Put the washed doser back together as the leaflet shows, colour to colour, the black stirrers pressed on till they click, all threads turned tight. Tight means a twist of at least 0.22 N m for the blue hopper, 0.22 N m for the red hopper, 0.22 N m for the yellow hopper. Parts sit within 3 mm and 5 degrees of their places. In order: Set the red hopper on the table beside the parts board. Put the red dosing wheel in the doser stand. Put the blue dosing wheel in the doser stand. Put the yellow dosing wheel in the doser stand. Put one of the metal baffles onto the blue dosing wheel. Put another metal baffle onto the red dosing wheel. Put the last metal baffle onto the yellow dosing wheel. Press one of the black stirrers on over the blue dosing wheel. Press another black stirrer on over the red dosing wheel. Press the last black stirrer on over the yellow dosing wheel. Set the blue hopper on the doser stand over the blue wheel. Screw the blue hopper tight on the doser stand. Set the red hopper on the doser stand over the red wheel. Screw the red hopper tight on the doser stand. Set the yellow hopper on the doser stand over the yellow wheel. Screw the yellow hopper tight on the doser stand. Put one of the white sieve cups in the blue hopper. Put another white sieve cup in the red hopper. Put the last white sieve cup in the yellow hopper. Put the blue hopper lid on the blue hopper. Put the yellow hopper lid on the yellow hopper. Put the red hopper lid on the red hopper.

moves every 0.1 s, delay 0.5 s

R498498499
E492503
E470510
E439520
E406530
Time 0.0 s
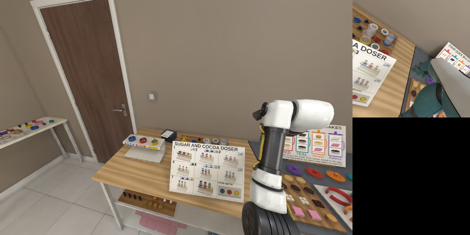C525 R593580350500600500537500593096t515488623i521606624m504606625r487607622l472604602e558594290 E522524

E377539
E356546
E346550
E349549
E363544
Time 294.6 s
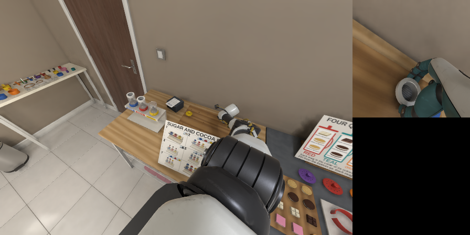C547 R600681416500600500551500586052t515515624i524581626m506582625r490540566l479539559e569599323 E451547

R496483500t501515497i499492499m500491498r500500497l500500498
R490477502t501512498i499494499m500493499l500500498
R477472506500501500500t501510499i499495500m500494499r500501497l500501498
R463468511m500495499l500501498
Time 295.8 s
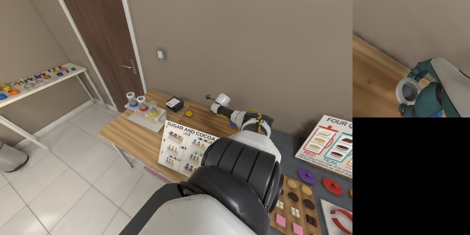C547 R580664423500600500552500585050t515516624i523581625m506582625r490541557l478541552e577589324 E451547

R451463498
R452460496499498500500
R455458495500498500500
R456457494500498500500t501515497i499493499m501493499
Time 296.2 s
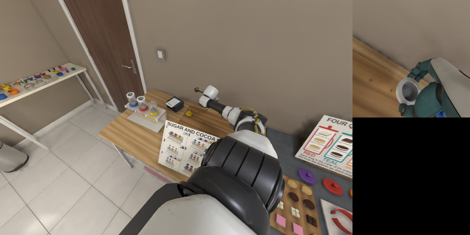C547 R562654426500600500552500585050t515516624i523581625m506581625r490542556l478542551e572590327 E451547

R457457493500498500500
R455458492499498500500
R453462491500498500500t501515498
R449468490500498500500t501516498i499492500m500492499
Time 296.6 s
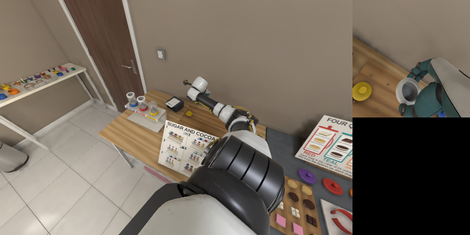C547 R541638426500600500550500587050t515516625i523581625m506581625r490543556l478542551e566592330 E451547

R446475489t501517498
R443481489
R441487488t501516497
R442491486
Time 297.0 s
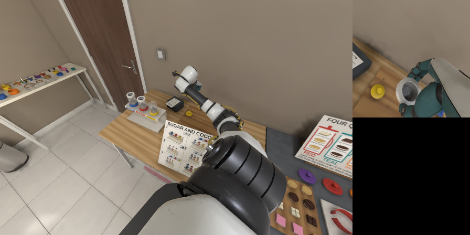C547 R524622423500600500548500588050t515516624i524581625m506582625r490543556l478542551e555596333 E451547

R442495485t501515497
R443499483500501500500
R443505483500502500500
R444511482500502500500
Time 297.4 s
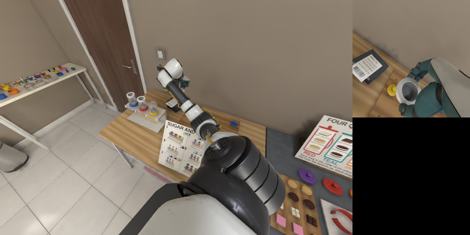C547 R503613419500600500547500588050t515516625i524581626m506582625r490543556l478542551e531602335 E451547

R450517484500502500500
R459522486500503501500
R472523490
R483520493
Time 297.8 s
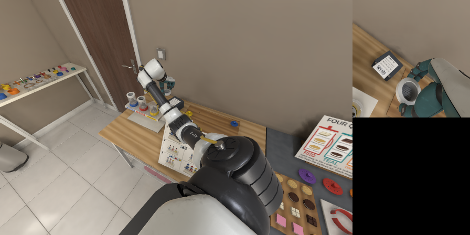C547 R480612413500600500548500588050t515516624i524581626m506582625r490543556l478542551e507603331 E451547

R493513496501501500500
R498506498
hold
hold
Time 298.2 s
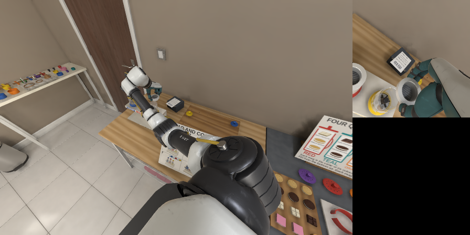C547 R462619408500600500551500586050t515516624i524581626m506582625r490543556l478542551e491602324 E451547

hold
hold
hold
R502498498
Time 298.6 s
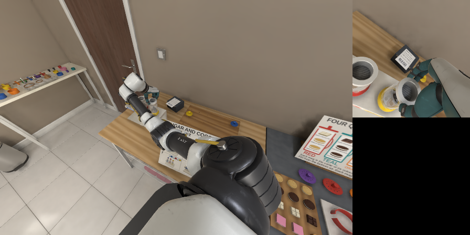C547 R459625407500600500552499586050t515516624i524581626m506582625r490543556l478542551e489603322 E451547

hold
hold
R500498499
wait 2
R499499499
R498501499
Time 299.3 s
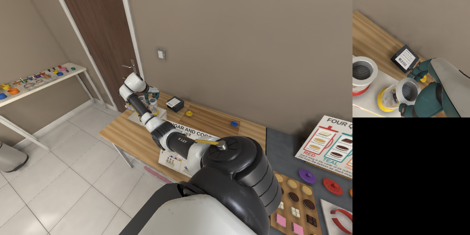C547 R459625407500600500552500586050t515516624i524581626m506582625r490543556l478542551e489603322 E451547

R498503499
R499504498
R500505498
R500506498
R500506499
R500504499t501512499i500494500m500493499
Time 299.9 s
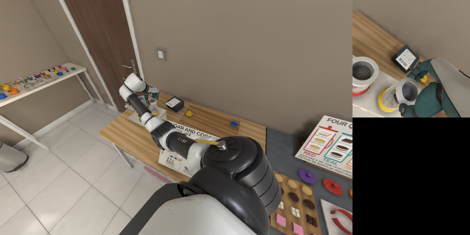C547 R459626407500600500552500586050t515516624i524581626m506582625r490543556l478542551e489603322 E451547

R501502498t500504500i500498500m500498500
R501500498t500499500i500501500m500501500
Rt500497500i499503500m500503500
Rt500495500i499505500m500505500
